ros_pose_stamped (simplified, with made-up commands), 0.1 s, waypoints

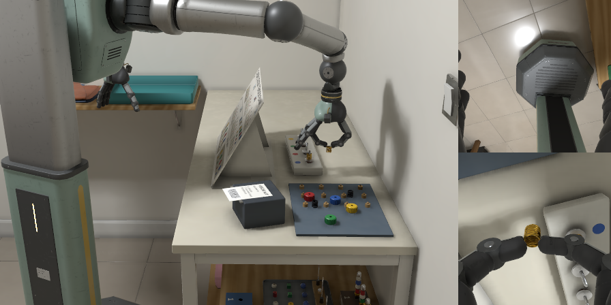R 390 -639 101, 0 0 -100, -26 97 0, 9, tips 0 -16 129, 23 92 138, 0 11 130, -23 91 137. L 454 171 112, 0 0 -100, 0 -100 0, 126, tips 0 76 145, 23 -74 147, 0 -74 147, -23 -74 147. Base. Camera -1170 -1075 721, 83 41 -37, 44 -90 -1
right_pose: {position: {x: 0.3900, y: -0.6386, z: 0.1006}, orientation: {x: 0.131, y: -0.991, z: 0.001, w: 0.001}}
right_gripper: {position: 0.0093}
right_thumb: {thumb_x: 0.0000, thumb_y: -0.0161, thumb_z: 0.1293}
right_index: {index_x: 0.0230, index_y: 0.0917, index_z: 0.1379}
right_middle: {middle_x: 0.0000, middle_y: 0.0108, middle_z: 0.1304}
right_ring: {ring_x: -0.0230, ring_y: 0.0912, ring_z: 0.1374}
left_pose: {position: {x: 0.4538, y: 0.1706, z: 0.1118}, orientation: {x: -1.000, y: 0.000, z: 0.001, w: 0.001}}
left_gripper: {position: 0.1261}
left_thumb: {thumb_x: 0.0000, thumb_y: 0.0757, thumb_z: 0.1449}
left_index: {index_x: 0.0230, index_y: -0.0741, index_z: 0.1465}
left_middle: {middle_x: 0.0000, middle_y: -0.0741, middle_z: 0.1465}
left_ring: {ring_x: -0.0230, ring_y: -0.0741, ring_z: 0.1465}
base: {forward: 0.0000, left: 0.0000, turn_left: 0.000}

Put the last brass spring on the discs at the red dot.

right_pose: {position: {x: 0.4390, y: -0.5791, z: 0.1079}, orientation: {x: 0.170, y: -0.985, z: 0.000, w: 0.001}}
right_gripper: {position: 0.0000}
right_thumb: {thumb_x: 0.0000, thumb_y: -0.0139, thumb_z: 0.1280}
right_index: {index_x: 0.0230, index_y: 0.0916, index_z: 0.1380}
right_middle: {middle_x: 0.0000, middle_y: 0.0070, middle_z: 0.1282}
right_ring: {ring_x: -0.0230, ring_y: 0.0915, ring_z: 0.1372}
left_pose: {position: {x: 0.4537, y: 0.1705, z: 0.1118}, orientation: {x: -1.000, y: 0.000, z: 0.001, w: 0.000}}
base: {forward: 0.0008, left: 0.0002, turn_left: 0.000}
